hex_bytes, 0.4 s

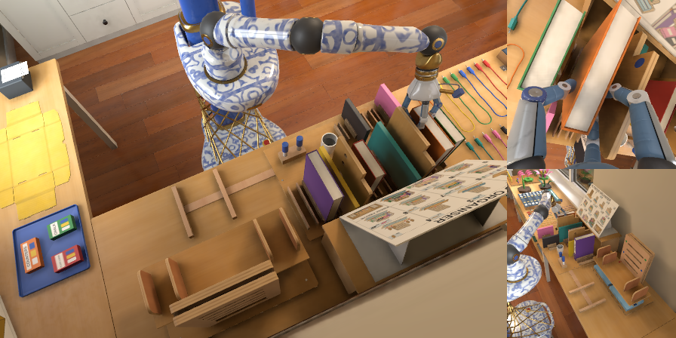R 435 935 575, 9 88 -46, -93 -9 -35, 31, tips 0 -33 146, 14 12 143, -14 12 143. Base. Camera 1129, -8 90 42, 100 9 0

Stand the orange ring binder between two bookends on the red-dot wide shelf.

8108167A28127FE805E228008008008507E081F7B57DF81F800800800
